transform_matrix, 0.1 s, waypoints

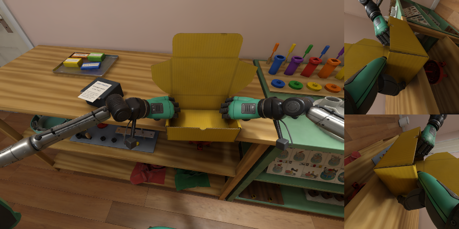R 547 -129 885, 58 9 -81, -8 100 5, 4, tips 13 42 123, 20 61 124, 4 62 126, -12 64 121, -28 64 110. L 510 107 886, 61 -2 -80, -17 97 -16, 7, tips 12 -41 123, 21 -63 124, 4 -63 125, -12 -66 122, -27 -68 110. Base. Head 10 43. Camera 114 15 1336, 66 13 -74, 17 -98 -1
right matrix: -0.807 -0.085 0.585 0.547 -0.040 0.995 0.089 -0.129 -0.590 0.049 -0.806 0.885; gripper: 0.004; thumb: 0.013 0.042 0.123; index: 0.020 0.061 0.124; middle: 0.004 0.062 0.126; ring: -0.012 0.064 0.121; little: -0.028 0.064 0.110
left matrix: -0.778 -0.169 0.605 0.510 -0.230 0.973 -0.024 0.107 -0.585 -0.158 -0.796 0.886; gripper: 0.007; thumb: 0.012 -0.041 0.123; index: 0.021 -0.063 0.124; middle: 0.004 -0.063 0.125; ring: -0.012 -0.066 0.122; little: -0.027 -0.068 0.110
base: 0.000 0.000 0.000
head: 0.176 0.750

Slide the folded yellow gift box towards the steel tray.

right matrix: -0.805 -0.093 0.586 0.547 -0.039 0.994 0.104 -0.130 -0.592 0.061 -0.803 0.880; gripper: 0.000; thumb: 0.016 0.063 0.113; index: 0.020 0.055 0.122; middle: 0.004 0.053 0.122; ring: -0.012 0.063 0.121; little: -0.029 0.062 0.110
left matrix: -0.774 -0.165 0.611 0.511 -0.220 0.975 -0.015 0.109 -0.594 -0.146 -0.791 0.877; gripper: 0.000; thumb: 0.016 -0.052 0.119; index: 0.021 -0.062 0.124; middle: 0.004 -0.061 0.124; ring: -0.012 -0.064 0.122; little: -0.028 -0.068 0.109
base: -0.001 0.000 0.000
head: 0.176 0.748
